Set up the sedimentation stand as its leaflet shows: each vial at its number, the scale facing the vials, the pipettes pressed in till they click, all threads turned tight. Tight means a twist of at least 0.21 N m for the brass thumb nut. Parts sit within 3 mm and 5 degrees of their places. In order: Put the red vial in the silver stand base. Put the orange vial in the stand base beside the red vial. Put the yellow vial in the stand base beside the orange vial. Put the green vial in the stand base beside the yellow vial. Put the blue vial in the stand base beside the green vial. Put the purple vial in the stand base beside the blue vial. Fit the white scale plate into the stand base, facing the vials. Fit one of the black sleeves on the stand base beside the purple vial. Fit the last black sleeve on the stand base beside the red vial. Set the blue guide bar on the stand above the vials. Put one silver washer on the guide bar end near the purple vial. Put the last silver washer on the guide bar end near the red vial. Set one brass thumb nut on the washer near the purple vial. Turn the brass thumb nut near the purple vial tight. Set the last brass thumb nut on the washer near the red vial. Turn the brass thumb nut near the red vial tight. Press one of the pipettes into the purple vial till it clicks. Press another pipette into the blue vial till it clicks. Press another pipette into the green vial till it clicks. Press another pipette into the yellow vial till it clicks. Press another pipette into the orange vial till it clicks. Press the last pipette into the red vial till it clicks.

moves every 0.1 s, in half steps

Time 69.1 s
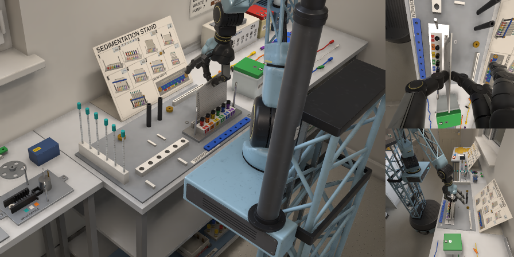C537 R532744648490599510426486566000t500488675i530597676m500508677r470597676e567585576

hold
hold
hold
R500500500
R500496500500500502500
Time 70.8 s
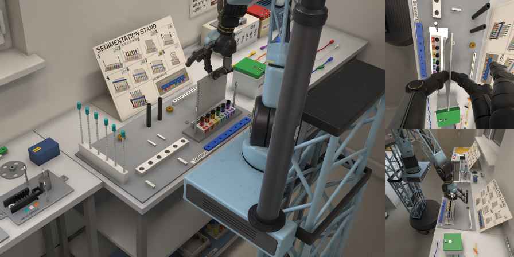C537 R532737649486599506426486566000t500488675i530597676m500508677r470597676e571583573

hold
R500502500
R500506502498502500500
R500510502
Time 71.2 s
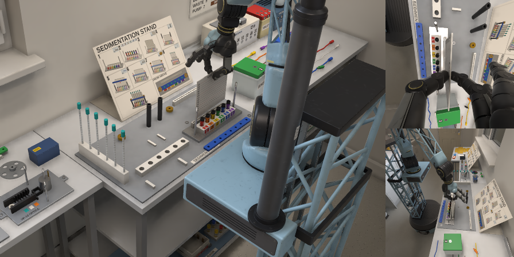C537 R532738649486599505427486567000t500488675i530597676m500508677r470597676e571584573

R500510502
R500510498
R500510500
R502508504
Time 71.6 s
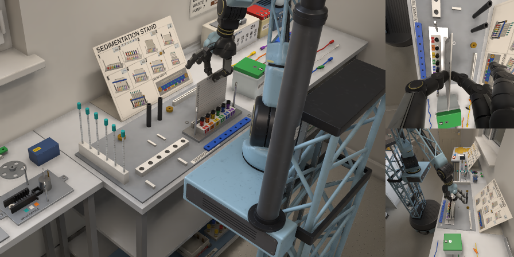C537 R532740649486599505427486567000t500488675i530597676m500508677r470597676e571585575

R506506506
R504506502502500498500
R498508498504500496500
R494508494
